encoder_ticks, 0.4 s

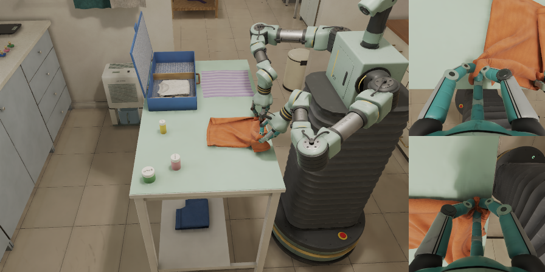R joints 85 30 -105 122 103 -93 -28, 387 -106 861, 2 0 -100, -87 50 -2, 5, tips 0 -11 148, 11 6 148, -8 5 149. L joints 76 39 -91 142 83 -115 -96, 423 122 925, 49 -9 -87, 48 -80 36, 0, tips 0 8 147, 8 -5 148, -6 0 148. Torso joints 376. Base. Camera 713 1149 1855, -3 -75 -66, -100 5 -1
3018,2395,851,3441,3223,992,1729,5,0,-11,148,11,6,148,-8,5,149,2910,2487,1016,3659,2995,743,954,0,0,8,147,8,-5,148,-6,0,148,376,0,0,2048

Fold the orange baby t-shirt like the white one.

3045,2402,855,3454,3252,987,1730,0,0,1,143,-4,-3,140,8,-4,140,2910,2487,1016,3659,2995,743,954,17,0,-10,136,-17,10,130,18,10,131,376,0,0,2048
